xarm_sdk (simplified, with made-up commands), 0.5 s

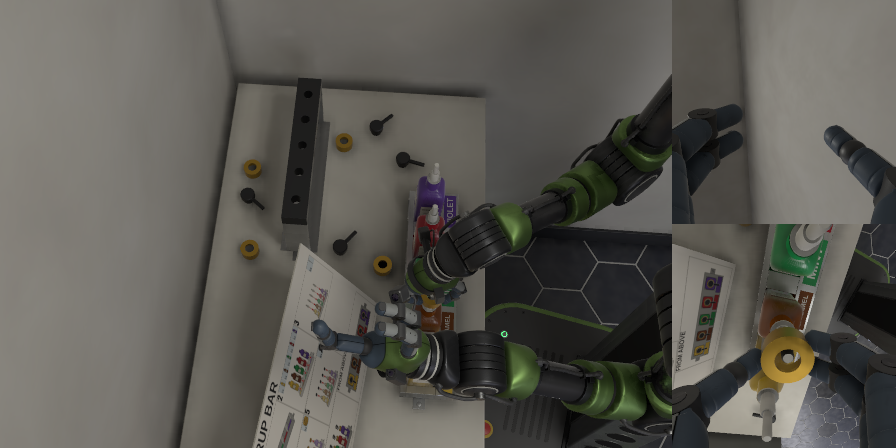R 380 101 241, -6 -5 -100, -86 -50 8, 29, tips 0 -23 144, 12 24 147, -12 23 146. L 462 324 691, 45 12 88, 85 23 -47, 63, tips 0 41 146, 12 -40 147, -12 -40 146. Base. Camera 393 579 1548, 13 -39 -91, -96 -29 -1
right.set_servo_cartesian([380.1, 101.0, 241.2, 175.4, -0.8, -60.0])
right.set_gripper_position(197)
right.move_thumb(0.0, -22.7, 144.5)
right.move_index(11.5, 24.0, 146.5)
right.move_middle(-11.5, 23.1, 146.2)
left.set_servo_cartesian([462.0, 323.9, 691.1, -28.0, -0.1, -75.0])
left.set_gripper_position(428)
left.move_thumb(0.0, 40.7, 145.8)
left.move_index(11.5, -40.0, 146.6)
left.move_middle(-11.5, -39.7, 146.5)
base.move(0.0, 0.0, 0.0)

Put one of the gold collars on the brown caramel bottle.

right.set_servo_cartesian([379.6, 100.9, 204.8, 175.6, -0.7, -60.0])
right.set_gripper_position(97)
right.move_thumb(0.0, -2.9, 136.7)
right.move_index(11.5, 6.1, 140.6)
right.move_middle(-11.5, 7.0, 140.8)
left.set_servo_cartesian([462.0, 323.7, 691.2, -28.1, -0.1, -75.0])
left.move_index(11.5, -39.7, 146.6)
left.move_middle(-11.5, -39.4, 146.4)
base.move(-0.1, 0.0, 0.0)
